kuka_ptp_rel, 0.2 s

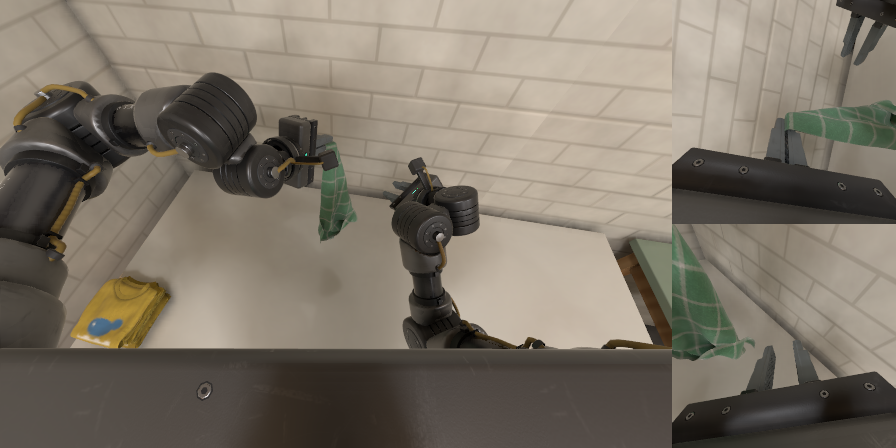R joints 17 -8 -18 126 83 -94 -112, 540 -145 1079, 73 36 -59, 62 -71 33, 26. L joints 83 21 -76 133 -84 -62 75, 534 22 1236, 79 -47 -40, -39 12 -91, 2. Torso joints 890. Base. Head 0 57. Camera 120 0 1572, 54 0 -84, 0 -100 0

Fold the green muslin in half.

R: PTP_REL {A1 -0.01, A2 0.01, A3 -0.03, A4 0.01, A5 -0.02, A6 0.02, A7 0.05}
L: GRIP(0.3)
